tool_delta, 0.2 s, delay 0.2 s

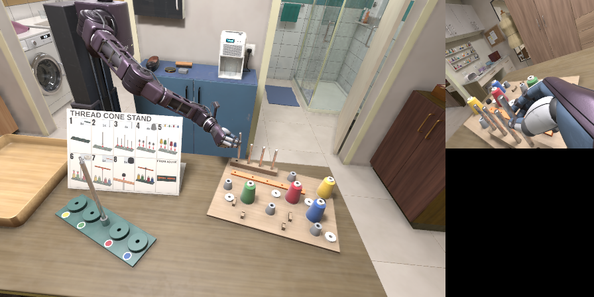R 100 534 742, 93 37 -2, -3 0 -100, 5, tips 13 31 105, 20 48 106, 5 48 106, -8 35 49, -18 34 45. Base. Camera 1516, 5 61 79, 100 -7 0

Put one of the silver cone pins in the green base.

R500507497499500500495t501510497i499494498m499497498r500500500l500500500
